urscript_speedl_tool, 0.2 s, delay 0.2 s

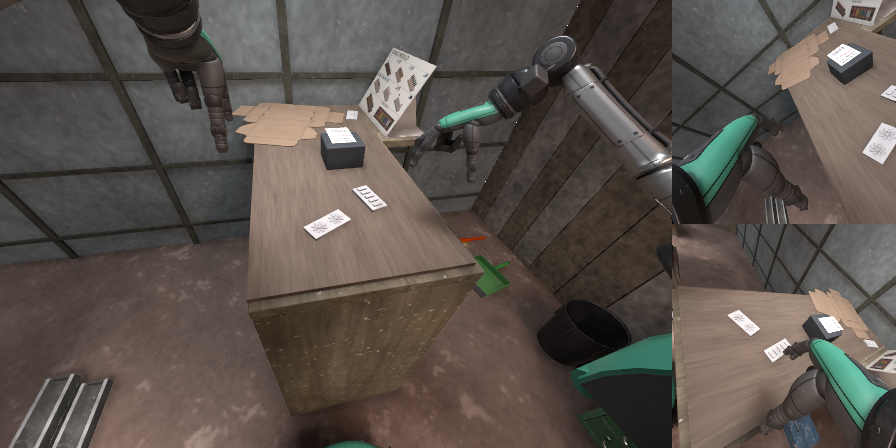R 230 256 457, -7 98 -16, -82 4 57, 96, tips 15 -12 123, 23 106 124, 6 106 125, -10 40 66, -21 39 59. L -168 155 378, 0 100 0, 29 0 -96, 96, tips 15 12 123, 23 -106 124, 6 -106 125, -10 -40 67, -21 -39 60. Base. Head -17 36. Camera 417, 3 68 73, 100 -4 0

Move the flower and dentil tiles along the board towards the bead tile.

speedl(in_tool([-0.049, 0.153, 0.091, 0.04, -0.17, -1.13]), a=5) # right
rq_move(0) # right
set_thumb([0.000, 0.000, 0.000]) # right
set_index([0.000, 0.000, 0.000]) # right
set_middle([0.000, 0.000, 0.000]) # right
set_ring([0.000, 0.000, 0.000]) # right
set_little([0.000, 0.000, 0.000]) # right
speedl(in_tool([0.000, 0.000, 0.000, 0.00, 0.00, 0.00]), a=5) # left
rq_move(0) # left
set_thumb([0.000, 0.000, 0.000]) # left
set_index([0.000, 0.000, 0.000]) # left
set_middle([0.000, 0.000, 0.000]) # left
set_ring([0.000, 0.000, 0.000]) # left
set_little([0.000, 0.000, 0.000]) # left
set_base([0.000, 0.000, 0.00])
set_head([0.00, 0.00])
